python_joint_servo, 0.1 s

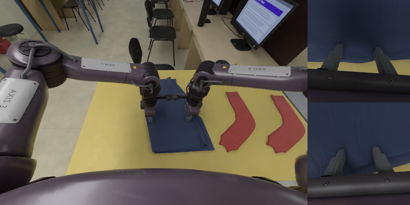R joints 94 41 -114 104 -69 -2 61, 451 -184 161, 0 0 -100, 100 1 0, 52. L joints 93 13 -112 92 -68 2 80, 447 17 161, 0 0 -100, -100 -1 0, 60. Torso joints 693. Base. Head 0 55. Camera 126 -1 738, 57 0 -82, 0 -100 0
right.servo_j([1.647, 0.723, -1.984, 1.812, -1.202, -0.035, 1.064])
right.gripper.move(0.052)
left.servo_j([1.631, 0.226, -1.956, 1.611, -1.192, 0.039, 1.392])
left.gripper.move(0.060)
torso.move(0.693)
base.move(0.000, 0.000, 0.000)
head.move(-0.001, 0.961)

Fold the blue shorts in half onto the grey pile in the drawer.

right.servo_j([1.642, 0.723, -1.988, 1.808, -1.195, -0.038, 1.058])
right.gripper.move(0.047)
left.servo_j([1.626, 0.223, -1.960, 1.605, -1.188, 0.038, 1.386])
left.gripper.move(0.050)
